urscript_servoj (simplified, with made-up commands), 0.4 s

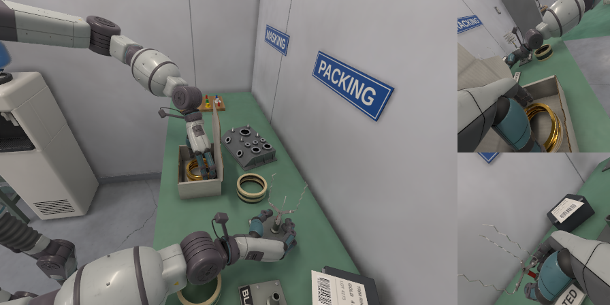R joints 48 10 -38 63 17 -15 101, 922 48 871, 44 86 -24, 85 -49 -18, 36, tips 22 30 153, 30 86 155, 6 86 155. L joints 74 60 -85 95 94 -39 -33, 663 283 861, -1 1 -100, -53 85 1, 119, tips 21 13 152, 30 -129 154, 6 -129 155. Torso joints 542. Base. Camera 776 -308 1400, 0 78 -62, 100 2 2
right: servoj([0.8323, 0.1803, -0.6668, 1.0923, 0.2961, -0.2538, 1.7677])
right: rq_move(179)
right: set_thumb([0.022, 0.030, 0.153])
right: set_index([0.030, 0.086, 0.155])
right: set_middle([0.006, 0.086, 0.155])
left: servoj([1.2994, 1.0515, -1.4763, 1.6522, 1.6442, -0.6862, -0.5820])
left: rq_move(0)
left: set_thumb([0.021, 0.013, 0.152])
left: set_index([0.030, -0.129, 0.154])
left: set_middle([0.006, -0.129, 0.155])
set_torso([0.542])
set_base([0.000, 0.000, 0.0000])

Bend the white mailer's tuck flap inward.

right: servoj([0.7623, 0.3001, -0.6605, 1.2552, 0.3482, -0.2874, 1.7648])
right: rq_move(182)
right: set_index([0.030, 0.085, 0.155])
right: set_middle([0.006, 0.085, 0.155])
left: servoj([1.3697, 1.1522, -1.4513, 1.8324, 1.4871, -0.7005, -0.2504])
left: rq_move(30)
left: set_thumb([0.021, 0.004, 0.153])
left: set_index([0.030, -0.119, 0.155])
left: set_middle([0.006, -0.119, 0.155])
set_base([0.000, 0.000, 0.0001])
